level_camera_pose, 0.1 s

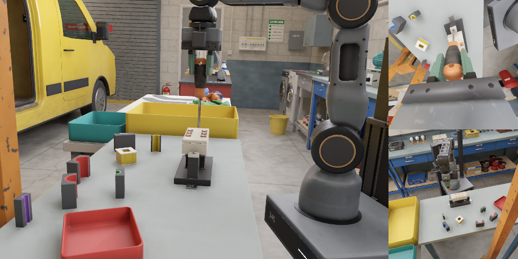R 19 48 900, 0 100 0, 98 0 -20, 31. Base. Camera 298, 1 22 97, 100 -4 0
R505512475500600500598500480031 B500500500

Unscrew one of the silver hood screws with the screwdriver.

R505513475500600500596500528000
